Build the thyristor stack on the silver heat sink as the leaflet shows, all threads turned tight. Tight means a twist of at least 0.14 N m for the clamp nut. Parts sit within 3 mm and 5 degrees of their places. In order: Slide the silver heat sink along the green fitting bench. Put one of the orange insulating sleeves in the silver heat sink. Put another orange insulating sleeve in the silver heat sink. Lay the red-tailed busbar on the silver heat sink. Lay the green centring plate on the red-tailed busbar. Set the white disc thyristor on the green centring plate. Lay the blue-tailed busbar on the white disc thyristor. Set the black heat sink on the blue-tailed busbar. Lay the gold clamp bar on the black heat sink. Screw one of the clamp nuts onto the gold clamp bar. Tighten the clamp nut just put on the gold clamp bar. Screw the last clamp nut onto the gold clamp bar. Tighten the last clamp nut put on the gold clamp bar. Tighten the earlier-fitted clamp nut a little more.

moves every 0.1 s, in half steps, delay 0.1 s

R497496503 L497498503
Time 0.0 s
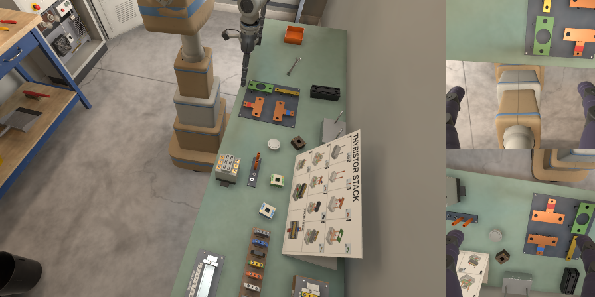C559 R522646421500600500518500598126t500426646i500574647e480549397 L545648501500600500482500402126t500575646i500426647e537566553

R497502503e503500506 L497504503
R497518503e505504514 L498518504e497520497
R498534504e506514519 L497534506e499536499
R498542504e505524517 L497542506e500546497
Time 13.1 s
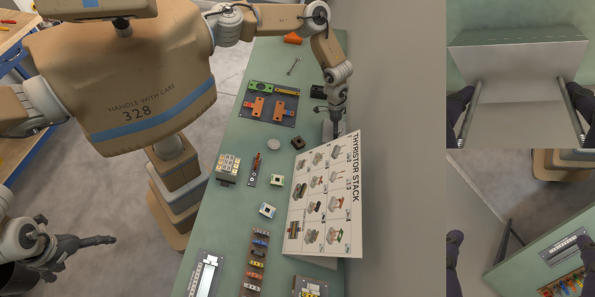C559 R413658266500600500583500556126t500426646i500574647e370555282 L627714402536593490528499596102t500559647i500440647e572610436

L488496508
L485496511
L483496513
L480496516
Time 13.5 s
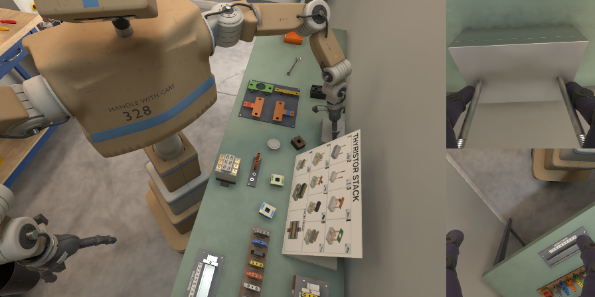C559 R414658266500600500583500556126t500426646i500574647e370555282 L626714403536593490528500596102t500559647i500440647e572609437

L478496518
L478496518
L480496516
L480496516
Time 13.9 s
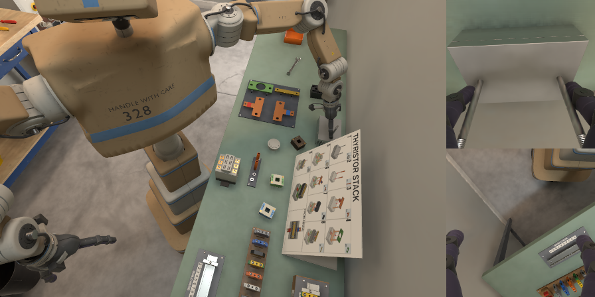C559 R413657266500600500583500556126t500426646i500574647e370555282 L623714406536593490528499596102t500559647i500440647e570608442

L481496515
L483496513
L485496511
L488496508
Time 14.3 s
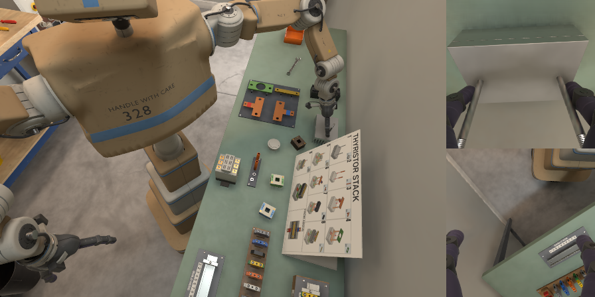C559 R413658266500600500583500556126t500426646i500574647e370555282 L620714408536593490528499596102t500559647i500440647e569608445

hold
hold
hold
Lt500488501i500520501
Lt500496501i500507501
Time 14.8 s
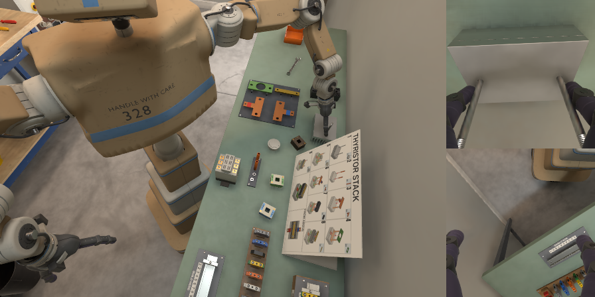C559 R413658266500600500583500556126t500426646i500574647e370555282 L619714409536593490528499596104t500560647i500440647e569608445

Lt500501500i500499500
Lt500503500i500497500
Lt500505500i500495500
Lt500509500i500491500
Li500494500
Lt500503500
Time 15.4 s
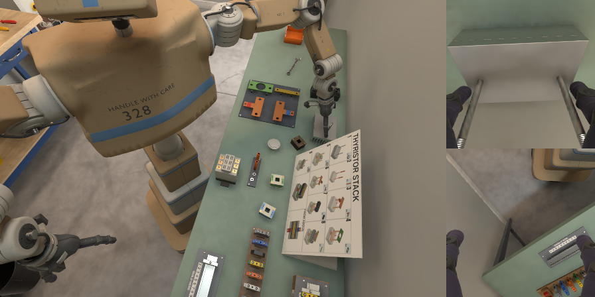C559 R413658266500600500583500556126t500426646i500574647e370555282 L619714409536593490528499596121t500569647i500431647e569608445

hold
Li500501500
hold
L494492503
L490488504499500501500
L481480506500500503500
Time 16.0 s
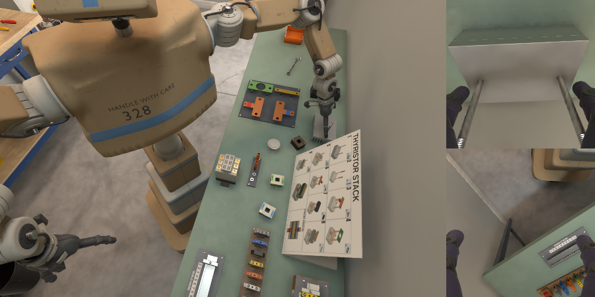C559 R413658266500600500583500556126t500426646i500574647e370555282 L618714409536593490528500596120t500569647i500432647e568607447

L473472506501500504500
L466462510503500506500
L457452513501500507500t500495500i500505500
L448444515503502509500t500489500i500511500
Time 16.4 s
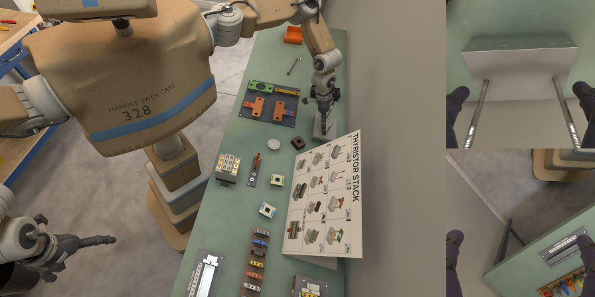C559 R413658266500600500583500556126t500426646i500574647e370555282 L613708411533594491528500596120t500569647i500432647e565605454

L443442512504504510500i500511500
L440446506504508510500t500492499i500511499
L438452498504514510500t500495499i500511499
L437464488505522512500t500495500i500512500
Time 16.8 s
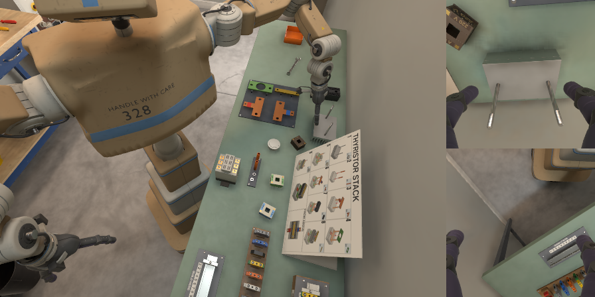C559 R413657266500600500583500556126t500426646i500574647e370555282 L601697413527596491532500595094t500556646i500446646e559603461

L436474478505530512500t500494500i500513500
L436488469504536510500t500493500i500513500
L436498461503540509500t500492500i500512500
L435502456504546507500t500492500i500512500
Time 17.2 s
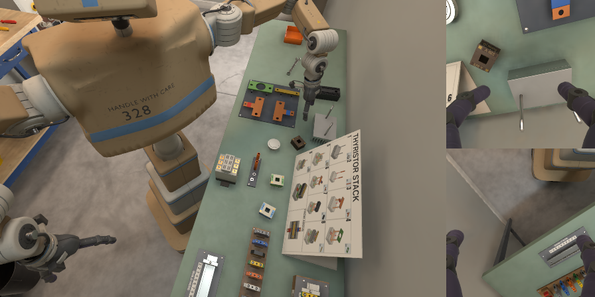C559 R413658266500600500583500556126t500426646i500574647e370555282 L589693408518598489552500585072t500549646i500461646e560603461

L437504455505546506500t500492500i500512500
L439506455505546506500t500492500i500512500
L438506454505546506500t500489500i500505500
L438506457505544506500t500488500i500504500
